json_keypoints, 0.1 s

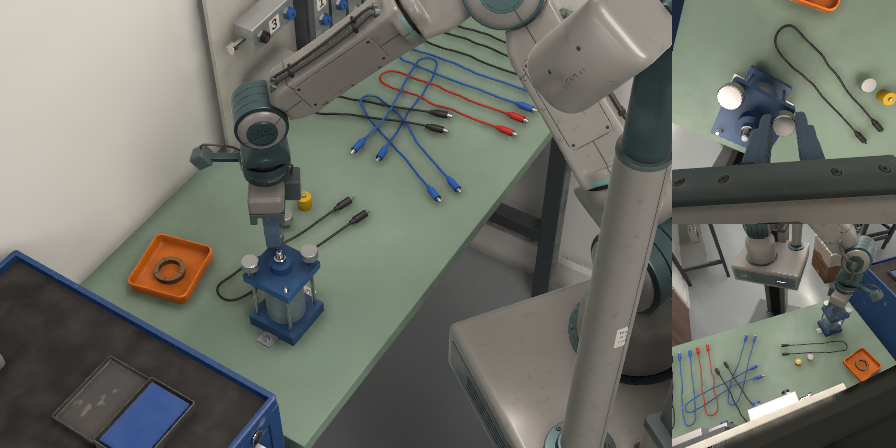R 383 399 148, 0 1 -100, 94 -34 0, 23. Base. Camera -678 629 1336, 65 -20 -74, -34 -94 -5
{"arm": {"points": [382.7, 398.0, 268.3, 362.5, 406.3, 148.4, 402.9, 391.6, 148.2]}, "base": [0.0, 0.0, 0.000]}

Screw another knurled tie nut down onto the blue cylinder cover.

{"arm": {"points": [382.6, 396.9, 266.1, 375.9, 405.0, 146.2, 388.3, 389.2, 146.1]}, "base": [-0.1, 0.1, 0.000]}
